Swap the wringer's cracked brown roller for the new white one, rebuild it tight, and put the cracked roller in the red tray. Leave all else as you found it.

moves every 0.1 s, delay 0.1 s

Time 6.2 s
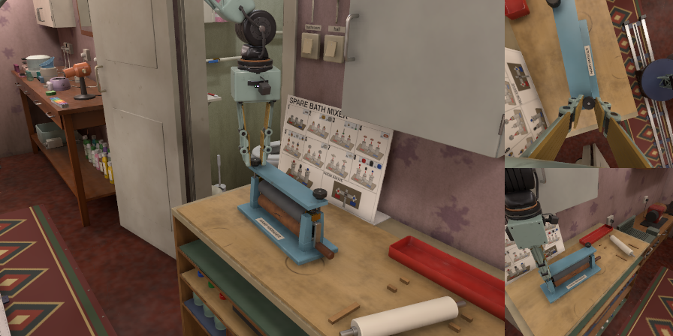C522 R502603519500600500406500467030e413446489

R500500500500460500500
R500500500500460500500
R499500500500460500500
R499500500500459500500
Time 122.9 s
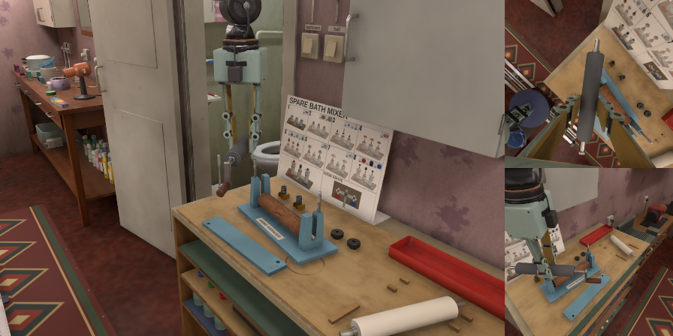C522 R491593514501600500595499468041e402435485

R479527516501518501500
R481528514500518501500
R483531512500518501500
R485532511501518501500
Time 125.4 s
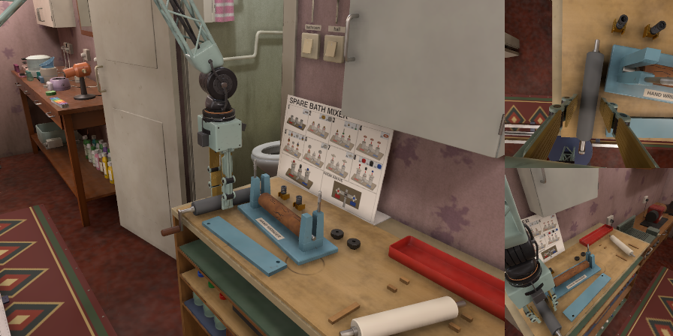C522 R477636525500600500551500414058e417453499

R502451498501490499500
R504457496501486499500
R506467495501484499500
R509475493501483500500
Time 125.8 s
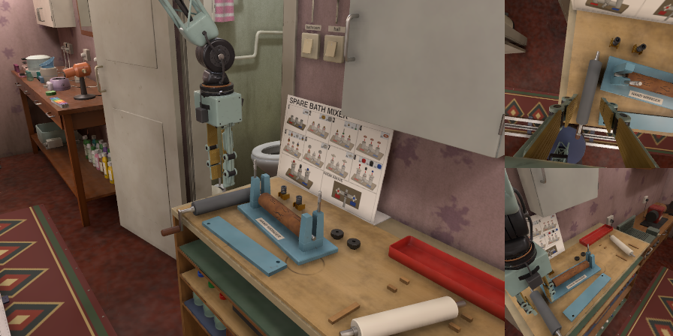C522 R478616523502600502564500423058e405440493

R511476490501483499500
R515480488501483499500
R518483487502483499500
R520488484502483499500
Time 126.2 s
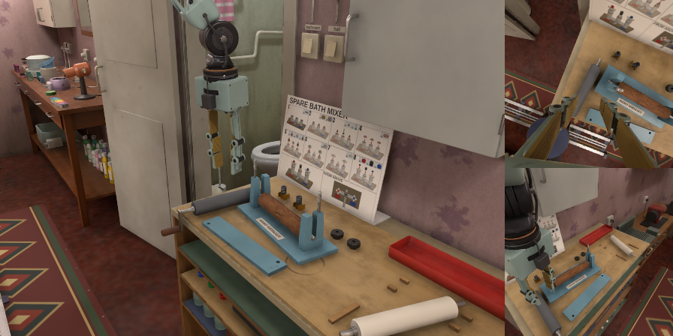C522 R484606519503600504582500442058e404437487

R521492483502483499500
R522496483502483499500
R522499483502483499500
R522501482502483499500
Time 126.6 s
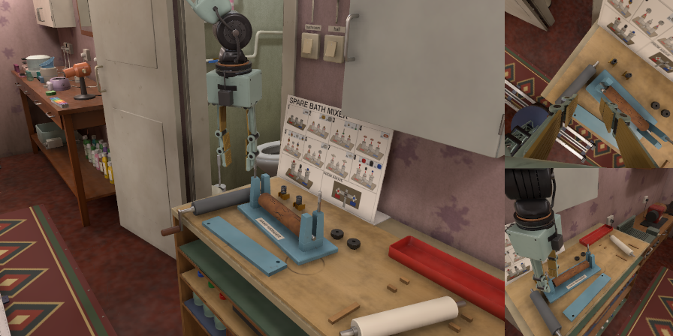C522 R493603512502600508594501465058e408439481

R522502482502483498500
R522505482502483498500
R521506483502484499500
R522508483502484499500
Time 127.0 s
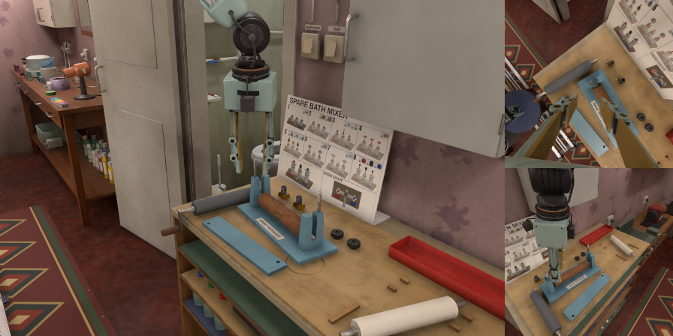C522 R501604505501599512599501487058e413442476

R522509483502483499500
R522509483502483499500
R520510483502483500500
R520511483502483500500
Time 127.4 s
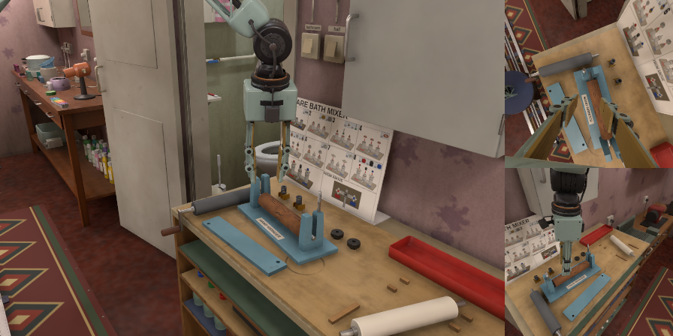C522 R510607498497599515599501513058e422449471

R521511484502484499500
R522513484502485499500
R520515484502486500500
R516518487501489500500
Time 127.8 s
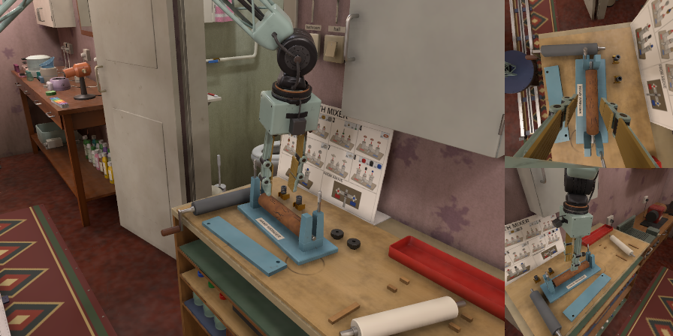C522 R520613490492598517592501539058e433462466

R510518492501492499500
R504512497
hold
hold
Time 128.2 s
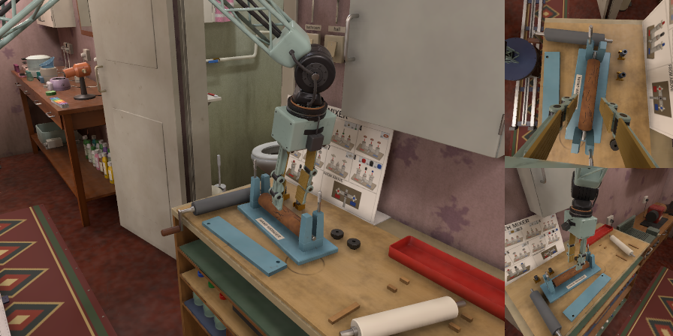C522 R524619487490598518588500548058e437467464

hold
R499505501
R499510501
R500520501
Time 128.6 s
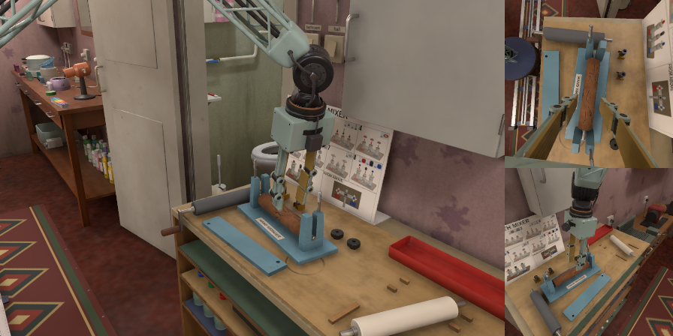C522 R524620487491598517588500548058e438467465

R500525500
R500523500
R500516500
R500508500
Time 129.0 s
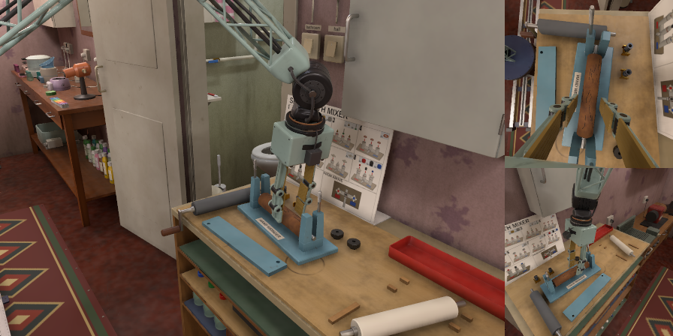C522 R524629488490598517588500548058e441472465

R500503500
hold
hold
R500500500500500500460
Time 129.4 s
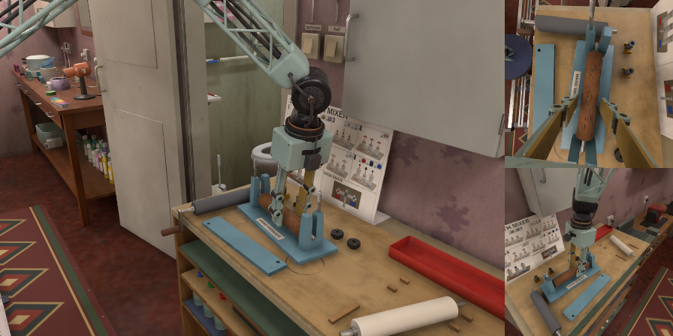C522 R524631488491598517588500548058e441472465

R500500500500500500460
R500500500500500500460
R500500500500500500460
R500500500500500500490
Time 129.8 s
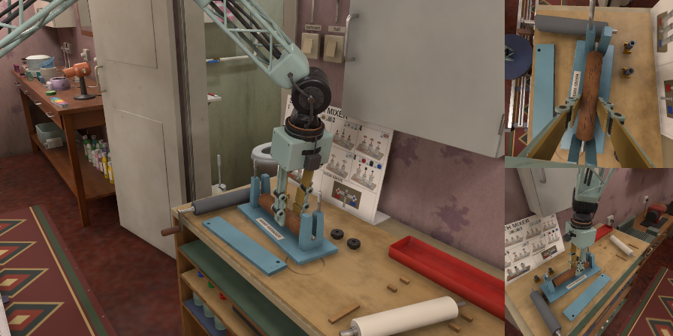C522 R524631488491598517588500548041e441472465

R500500500500500500490
R500498500500500500490
R500490500
R500478500
R500463500
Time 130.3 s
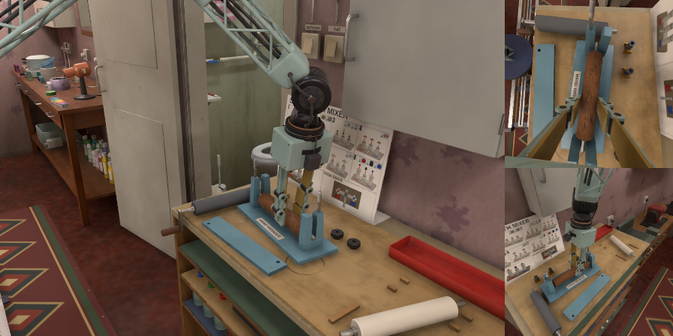C522 R524629488491598517588500548041e440470465

R500452500
R500446500
R500446500
R501451500
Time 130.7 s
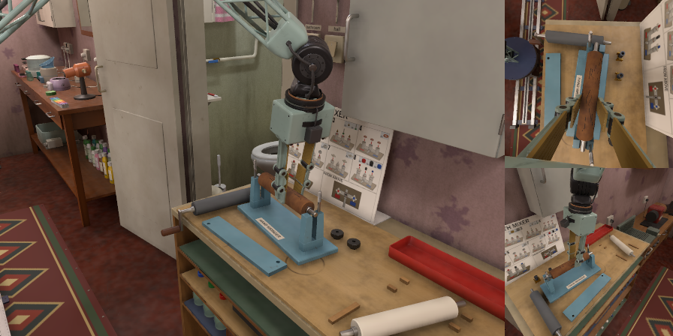C522 R524612487491598517588499548041e434462465

R501456500
R500467500
R500478500
R500491500
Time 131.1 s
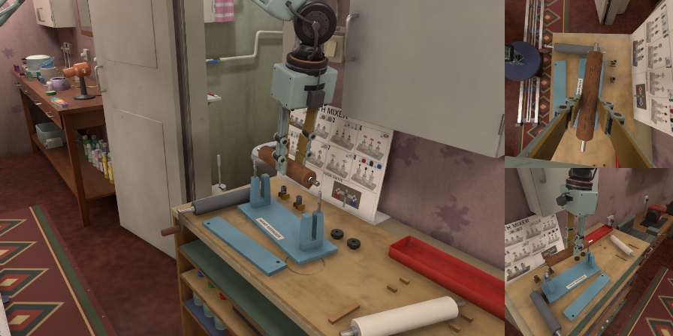C522 R524592488491598517588500548041e427454464

R500497500
hold
hold
hold
B500496500
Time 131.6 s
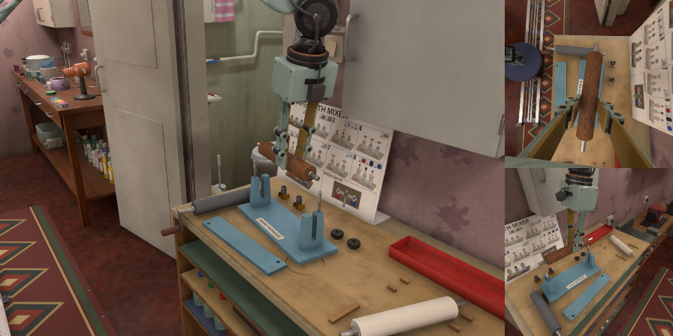C522 R524591488491598517588500548041e427454464

B500489500
B499480501
B499472501
R500498499501500501500 B500465501
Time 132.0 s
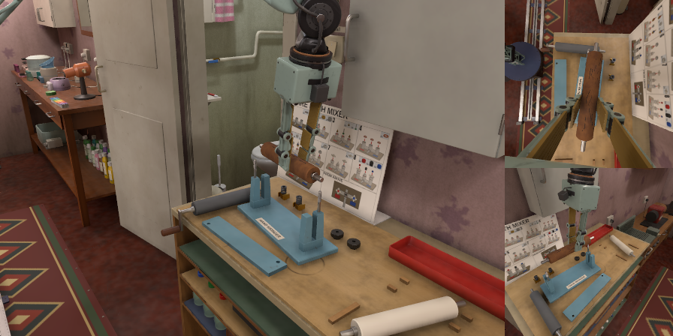C522 R527591483491598517588500548041e431454458

B499458501
B498452501
B499447501
B499442501
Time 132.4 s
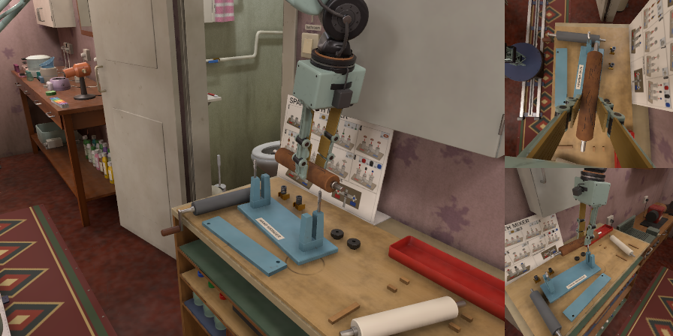C522 R536591471491598517588500548041e440454447

B498438501
B498435502
B498433502
B497432502
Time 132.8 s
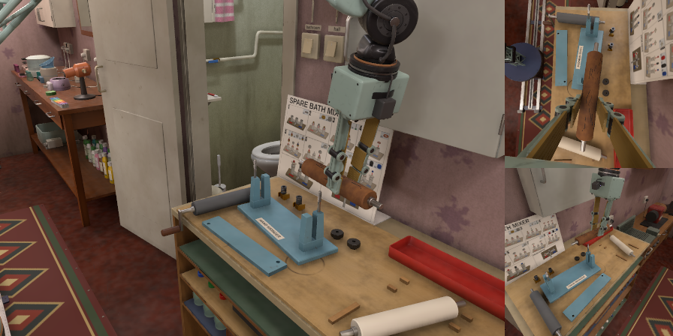C522 R554591449491598517587500549041e460454421

B498432501
B498432501
R501499500 B497434502
B498438502
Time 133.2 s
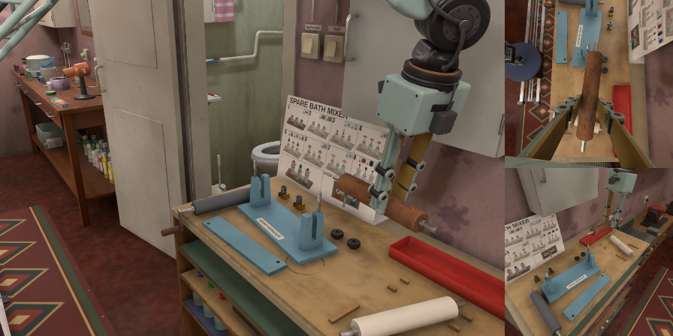C522 R571591426490598517587500549041e477455398

B498442501
B498447501
B498451501
B498457501
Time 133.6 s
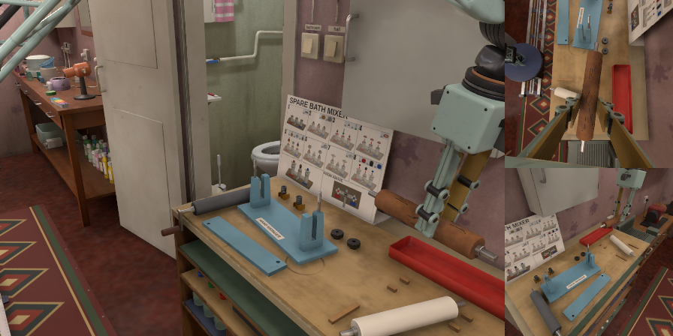C522 R586591407490598517587500549041e491454380

B499464501
B499472501
B499480501
B499488500
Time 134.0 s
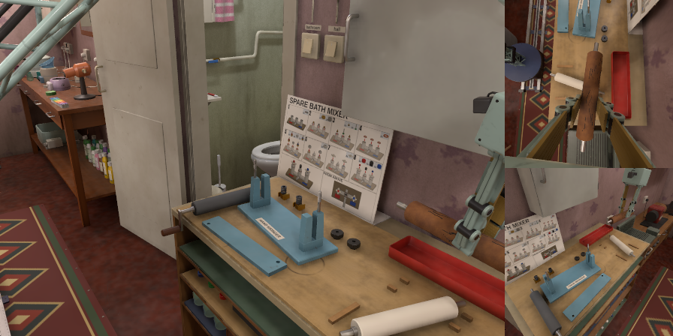C522 R594591397490598517587500550041e497454371

hold
hold
hold
hold
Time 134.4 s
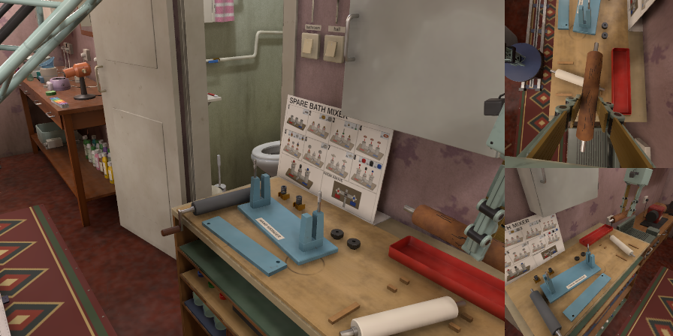C522 R595591395490598517587500550041e499454369

hold
R504504506
R510511513500499500500
R517520523500498500500
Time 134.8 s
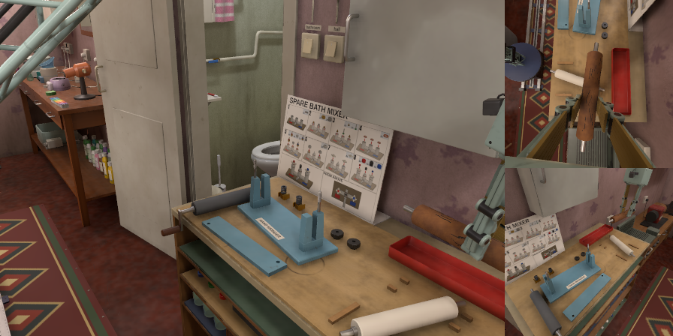C522 R596593396490598517587500550041e501457371

R522525530500497500500
R525529535501497500500
R527531537501497499500
R527532537501497498500
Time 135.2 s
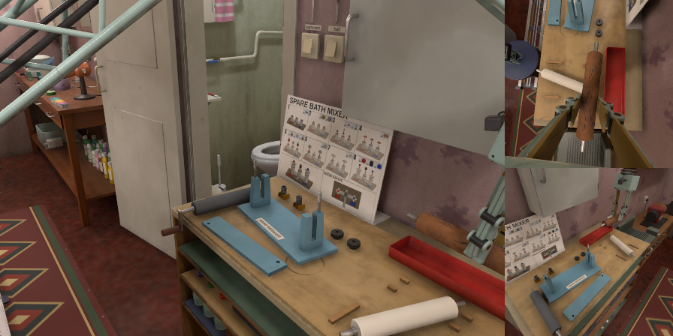C522 R606604409487598515584502554041e512473380

R527531537502496498500
R526531535502496498500
R523530531502497498500
R515526522
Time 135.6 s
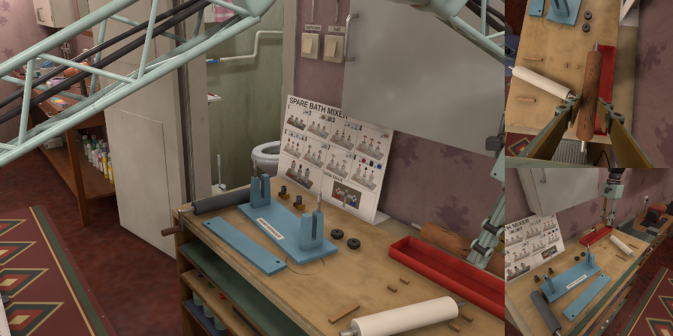C522 R617618424487598515581502559041e522493389

R509520512
R504509504
hold
R499497499501500500500
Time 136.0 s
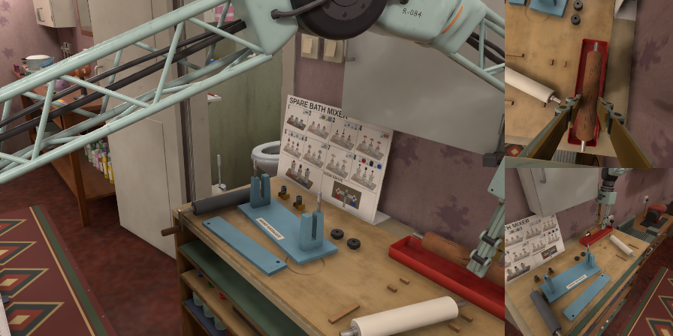C522 R620626429488598515581500559041e524498391

hold
hold
hold
hold
